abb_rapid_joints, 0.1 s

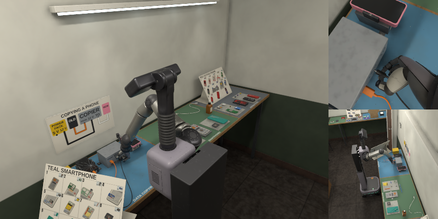R joints 120 9 20 98 96 19 9, 553 -58 35, 47 60 -65, -4 -72 -70, 1, tips 14 29 90, 16 46 91, 5 38 52, -8 36 47. Torso joints 813. Base. Camera -450 508 917, 63 -64 -44, -72 -69 -5
MoveAbsJ [119.8,8.6,20.2,98.0,96.3,18.8,9.2], vmax, fine, tool0;
g_MoveTo 0.5;
Set_thumb [14.0,29.3,90.0];
Set_index [15.7,46.4,91.2];
Set_middle [5.3,38.5,52.1];
Set_ring [-8.3,35.9,47.0];
Set_torso [812.7];
Set_base [0.0,0.0,0.0];

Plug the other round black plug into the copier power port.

MoveAbsJ [118.8,10.0,22.7,96.3,101.1,22.7,5.8], vmax, fine, tool0;
g_MoveTo 0.0;
Set_thumb [19.4,52.5,73.0];
Set_index [20.6,25.0,74.1];
Set_middle [5.2,38.5,51.3];
Set_ring [-8.3,35.9,47.1];
